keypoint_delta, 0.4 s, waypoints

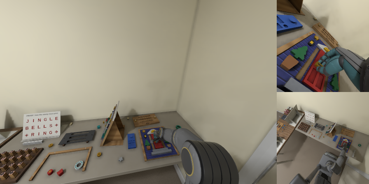R 135 609 497, 1 100 3, -9 -3 100, 7, tips 13 29 104, 20 48 105, 5 49 105. Base. Camera 643, 0 39 92, 100 0 0

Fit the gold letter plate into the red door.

R500501500499500504500500495t500499500i500500500m500500500 B500500500
